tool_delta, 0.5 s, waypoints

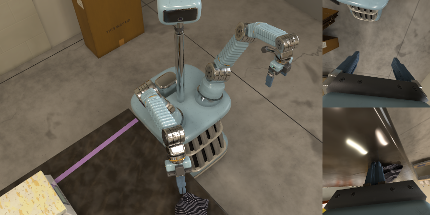R 4 1331 592, 11 78 -61, 98 0 18, 3. L 457 1304 1115, 0 100 0, 79 0 62, 94. Camera 2250, -5 80 60, 100 6 0

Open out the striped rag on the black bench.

R488509467498492498501 L497493512509488511496
